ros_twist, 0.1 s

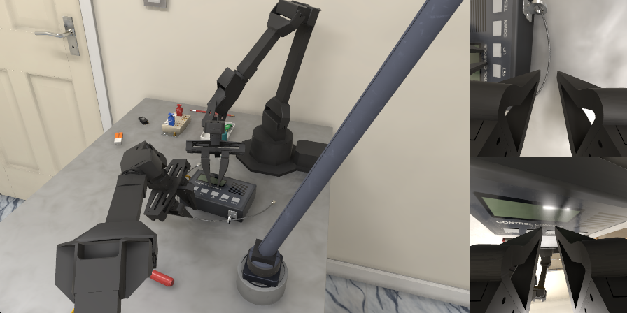R 167 -215 59, -18 70 -69, -97 -23 1, 16. L 196 -118 41, -38 -29 -88, 6 94 -33, 22. Camera -32 449 608, 18 -81 -56, -97 -25 5

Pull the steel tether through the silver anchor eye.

right_twist: {linear: {x: 0.000, y: 0.000, z: 0.000}, angular: {x: 0.00, y: 0.00, z: 0.00}}
right_gripper: {position: 0.016}
left_twist: {linear: {x: 0.047, y: -0.023, z: -0.039}, angular: {x: -0.10, y: 0.03, z: -0.08}}
left_gripper: {position: 0.022}
